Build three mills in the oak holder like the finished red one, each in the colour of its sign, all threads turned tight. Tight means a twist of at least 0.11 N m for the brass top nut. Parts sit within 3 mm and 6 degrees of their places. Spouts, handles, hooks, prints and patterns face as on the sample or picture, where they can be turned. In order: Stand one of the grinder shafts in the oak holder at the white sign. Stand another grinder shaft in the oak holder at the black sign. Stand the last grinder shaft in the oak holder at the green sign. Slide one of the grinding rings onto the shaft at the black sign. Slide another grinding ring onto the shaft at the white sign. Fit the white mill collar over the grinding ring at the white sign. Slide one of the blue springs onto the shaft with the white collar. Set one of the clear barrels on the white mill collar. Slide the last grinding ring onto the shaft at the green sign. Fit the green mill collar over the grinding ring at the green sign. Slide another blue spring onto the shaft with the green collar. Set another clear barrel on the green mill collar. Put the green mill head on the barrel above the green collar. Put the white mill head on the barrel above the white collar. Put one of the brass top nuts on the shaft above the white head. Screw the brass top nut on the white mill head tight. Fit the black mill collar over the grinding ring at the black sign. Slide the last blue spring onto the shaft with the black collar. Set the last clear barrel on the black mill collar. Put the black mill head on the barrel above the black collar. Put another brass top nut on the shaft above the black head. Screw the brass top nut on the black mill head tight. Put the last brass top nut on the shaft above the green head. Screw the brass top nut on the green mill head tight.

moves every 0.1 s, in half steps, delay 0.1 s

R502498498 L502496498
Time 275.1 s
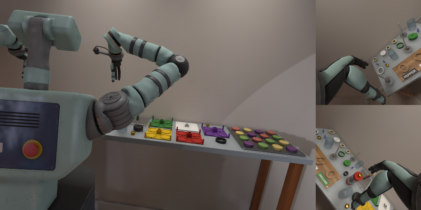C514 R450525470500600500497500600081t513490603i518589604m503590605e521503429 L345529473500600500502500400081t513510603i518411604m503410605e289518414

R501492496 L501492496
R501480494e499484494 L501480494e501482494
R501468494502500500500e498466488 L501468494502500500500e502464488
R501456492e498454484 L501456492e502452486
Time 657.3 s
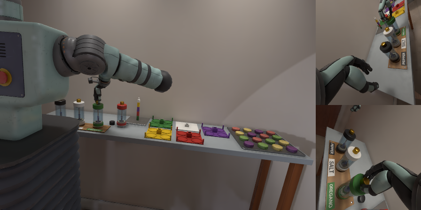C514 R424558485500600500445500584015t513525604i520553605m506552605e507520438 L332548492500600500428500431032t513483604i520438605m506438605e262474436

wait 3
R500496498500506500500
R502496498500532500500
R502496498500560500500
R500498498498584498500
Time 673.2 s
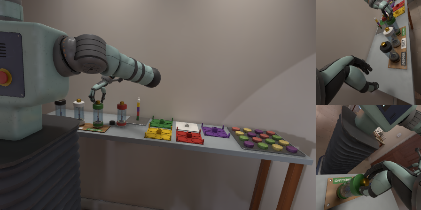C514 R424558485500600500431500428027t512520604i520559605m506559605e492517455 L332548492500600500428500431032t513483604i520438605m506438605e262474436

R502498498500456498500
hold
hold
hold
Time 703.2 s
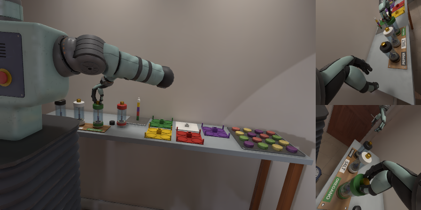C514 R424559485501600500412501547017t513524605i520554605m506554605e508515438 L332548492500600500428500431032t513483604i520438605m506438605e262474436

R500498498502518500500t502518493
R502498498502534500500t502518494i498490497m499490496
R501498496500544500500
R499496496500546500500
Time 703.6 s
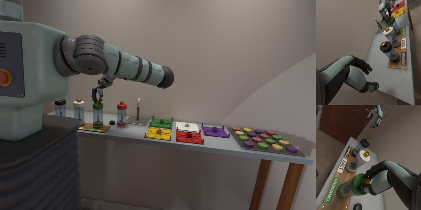C514 R424559485501600500421500562014t511527604i520553605m505554605e508516438 L332548492500600500428500431032t513483604i520438605m506438605e262474436

R500496498500544500500
R502498500500540500500
R502496500502526500500
R500496498
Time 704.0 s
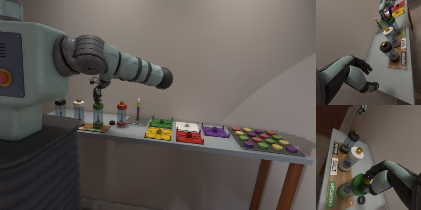C514 R424559485501600500444500583014t510527604i520552605m505554605e507517439 L332548492500600500428500431032t513483604i520438605m506438605e262474436

Rt506518493
hold
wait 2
Rt507518494
hold
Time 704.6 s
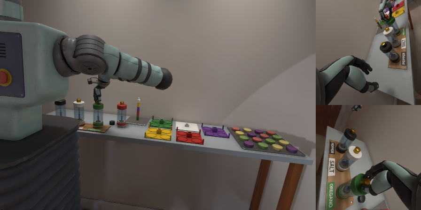C514 R424559485501600501445500583013t510527604i520552605m505554605e507517439 L332548492500600500428500431032t513483604i520438605m506438605e262474436

hold
R500496498500512500500
R500496498500524500500
R500496498500526500500
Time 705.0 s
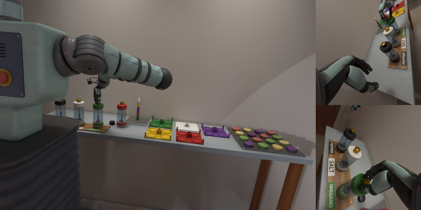C514 R424559485501600500448500585014t511527604i520552605m505554605e506517440 L332548492500600500428500431032t513483604i520438605m506438605e262474436

R500496498500524500500
R500496498500522500500
R502496498500518500500t508519493
R502496498502512500500
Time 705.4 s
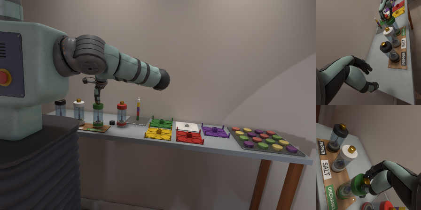C514 R424559485500600500464500593014t511527604i520552605m505554605e504518442 L332548492500600500428500431032t513483604i520438605m506438605e262474436

Rt506514496i499493498m500492497
Rt501505499i500498499m500497499
R501498496498500500500t499500500i500501500m500501500
Rt499499500i500502500
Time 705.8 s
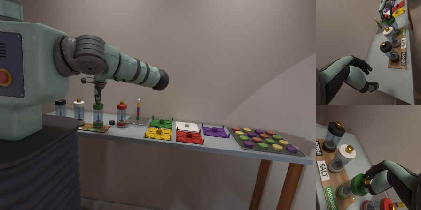C514 R424559485500600501469499595014t512526604i520552605m505554605e504519443 L332548492500600500428500431032t513483604i520438605m506438605e262474436

Rt500499500i499502500m500502500
Rt500498500i500502500m500502500
Rt501495500i500505500m500505500
Rt501494500i500505500m500503500
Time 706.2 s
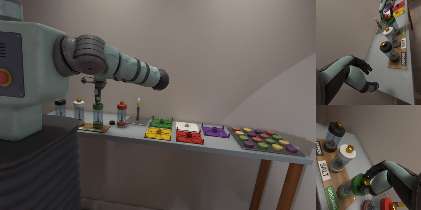C514 R424559485500600500469500595021t511523605i520556605m505557605e504519443 L332548492500600500428500431032t513483604i520438605m506438605e262474436

R500496498t502496500i500503500
hold
Rt501500500
hold
R502498498500492500500
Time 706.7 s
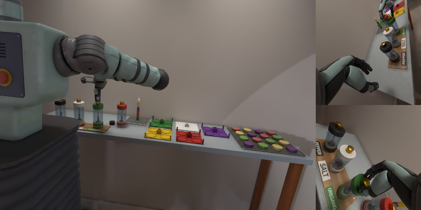C514 R424559485500600500469500595027t512519605i520559605m505559605e504519443 L332548492500600500428500431032t513483604i520438605m506438605e262474436

R502498498500458500500
R502498498500420500500
R502494498500402500500e521480477
R500494500500406502500
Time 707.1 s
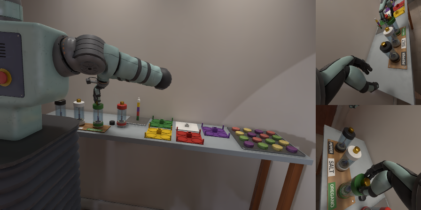C514 R424559485501600499441501581027t512519605i520559605m505559605e507516439 L332548492500600500428500431032t513483604i520438605m506438605e262474436

R500494500501442504500
R500494500500478502500
R500496498
hold
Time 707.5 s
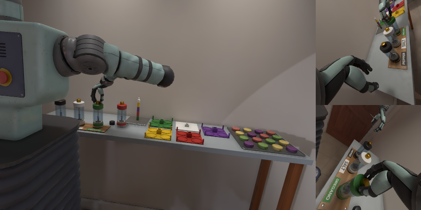C514 R424558485500600500411500546027t512519605i520559605m505559605e508514438 L332548492500600500428500431032t513483604i520438605m506438605e262474436

Rt500503500i500498500m501497500
R502498500t500505500i500496500m501495500
R500500502t500505500i500496500
R500500500t500505500i500496500m500495500
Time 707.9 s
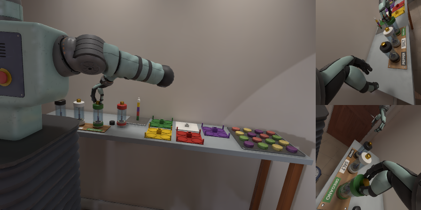C514 R424558485501600500411500546023t512521605i520557605m506557605e508514439 L332548492500600500428500431032t513483604i520438605m506438605e262474436

Rt500499500i500496500m500495500
Rt500499500i500496500m500495500
Ri500495500m500500499
Ri500495500
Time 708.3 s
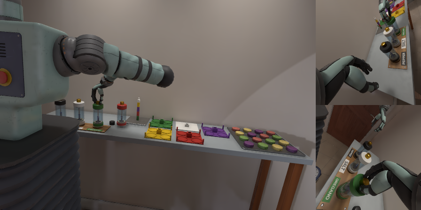C514 R424559485501600500411500546018t513522605i520552605m506552606e508514439 L332548492500600500428500431032t513483604i520438605m506438605e262474436

Rt500505499i499499500m500497499
Rt501512497i499497498m499493498
R500498498500504502500t501514496i499496498
R500498498500520502500t501514496i499494498m499493498
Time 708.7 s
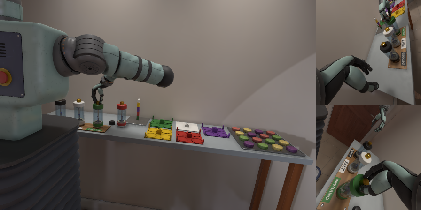C514 R424559485500600500412500547015t513523605i520552605m505551605e508514439 L332548492500600500428500431032t513483604i520438605m506438605e262474436

R502498498500536500500t501514496
R502498498500542500500i498493498m500493497
R500498498500544500500m500492497
R500498498500544500500t504513497
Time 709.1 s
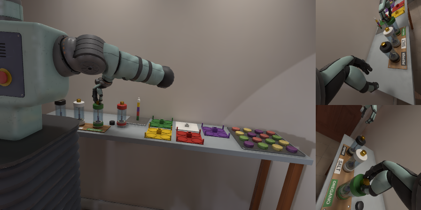C514 R424559485500600500427500568014t510524604i520551605m505551606e508515438 L332548492500600500428500431032t513483604i520438605m506438605e262474436

R500496498500542500500t506515496m500491496
R502496498500526500500t508518494i499493497m499490495
Rt509520493i499493497m499489494
R502498498500502500500i499492497m499490495
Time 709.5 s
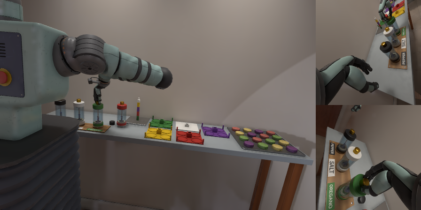C514 R424559485500600500445500584013t510524604i520551605m505550605e507516439 L332548492500600500428500431032t513483604i520438605m506438605e262474436

Rt506519494i498490497m500492497
R499496496500502500500t505518494i497489496
R499496496500512498500
R500498498500522498500
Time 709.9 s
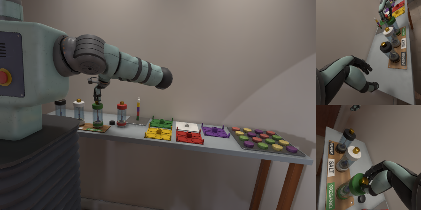C514 R424559485500600500449500586013t511525604i520552605m505549605e506517440 L332548492500600500428500431032t513483604i520438605m506438605e262474436

R500498498500524500500
R500498498500524500500
R500496498500522500500
R500496498500518500500t505514496i499487496m500499500
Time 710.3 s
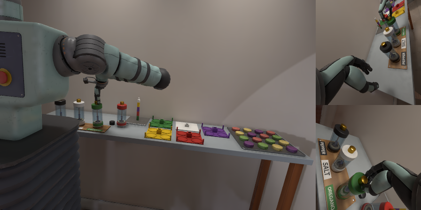C514 R424559485500600500463500593008t512528603i519553605m505543602e505518442 L332548492500600500428500431032t513483604i520438605m506438605e262474436

R502498498502510500500t504508498i499488496m500504502
Rt503504499i499492498
Rt501501500i499497499m500501500
R500498498498500500500t500500499i499501500m500497499
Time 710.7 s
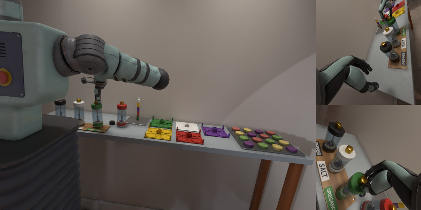C514 R424559485500600501469499595010t512527604i520553606m505546604e504518443 L332548492500600500428500431032t513483604i520438605m506438605e262474436

R500498498t500500499i499502500m500498499
Rt500499500i499502500m500500499
Rt500498500i499502500m500503499
Rt500494500i500506499m500508500
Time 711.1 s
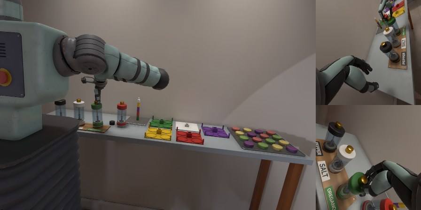C514 R424559485500600500469500595012t512525604i519556606m505544602e504518443 L332548492500600500428500431032t513483604i520438605m506438605e262474436

Rt501494500m500512502
Rt501496501i501502500m500511503
Rm500508503
hold
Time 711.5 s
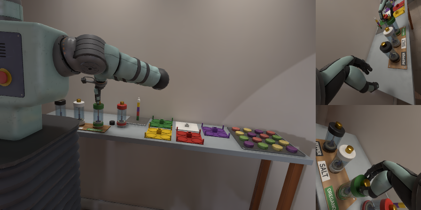C514 R424559485500600500469500595026t512520604i520560605m505556605e504518443 L332548492500600500428500431032t513483604i520438605m506438605e262474436

Rm500503500
R502496498500494500500
R501496496500458500500m500501500
R501498496500420500500
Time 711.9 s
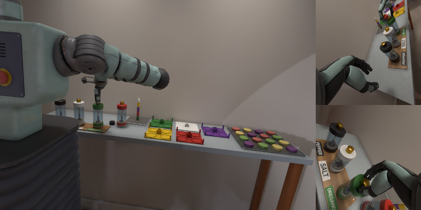C514 R424559485500600499463501593027t512520605i520559606m505559605e504518443 L332548492500600500428500431032t513483604i520438605m506438605e262474436

R502496498500402500500
R502494500500406502500
R500494502503440504500
hold
